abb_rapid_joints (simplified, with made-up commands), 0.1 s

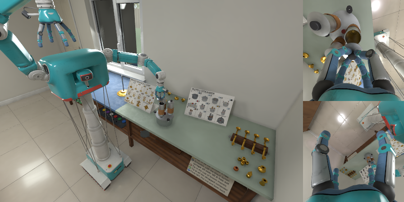R joints 151 55 -109 67 144 -115 -48, 365 -209 847, 0 0 -100, 0 100 0, 126, tips 0 -73 123, 72 0 123, 0 72 123, -72 0 123. L joints 60 61 -67 74 -95 78 -37, 523 408 299, 0 0 -100, 47 -88 0, 12, tips 0 11 122, 15 0 122, 0 -15 122, -10 0 122. Torso joints 658. Base. Camera 1112 -496 970, -50 67 -55, 80 60 0
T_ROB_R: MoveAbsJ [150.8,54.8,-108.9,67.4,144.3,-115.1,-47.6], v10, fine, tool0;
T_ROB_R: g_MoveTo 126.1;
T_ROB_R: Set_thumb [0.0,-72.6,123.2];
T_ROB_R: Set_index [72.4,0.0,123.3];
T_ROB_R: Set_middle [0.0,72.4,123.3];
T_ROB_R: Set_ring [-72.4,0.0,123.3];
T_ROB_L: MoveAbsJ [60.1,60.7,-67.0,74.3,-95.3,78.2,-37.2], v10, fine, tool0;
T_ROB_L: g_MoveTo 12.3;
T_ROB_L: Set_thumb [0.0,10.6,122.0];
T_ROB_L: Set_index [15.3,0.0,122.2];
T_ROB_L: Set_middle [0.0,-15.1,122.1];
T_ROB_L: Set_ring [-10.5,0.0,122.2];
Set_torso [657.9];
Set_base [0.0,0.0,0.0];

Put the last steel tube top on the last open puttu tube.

T_ROB_R: Set_thumb [0.0,-72.5,123.2];
T_ROB_R: Set_index [72.3,0.0,123.3];
T_ROB_R: Set_middle [0.0,72.3,123.3];
T_ROB_R: Set_ring [-72.3,0.0,123.3];
T_ROB_L: MoveAbsJ [59.9,60.3,-67.2,74.0,-95.7,77.6,-37.1], v50, fine, tool0;
T_ROB_L: g_MoveTo 0.1;
T_ROB_L: Set_thumb [1.0,-12.4,106.0];
T_ROB_L: Set_index [-19.2,0.0,94.7];
T_ROB_L: Set_middle [2.0,18.9,94.1];
T_ROB_L: Set_ring [22.5,0.0,95.2];
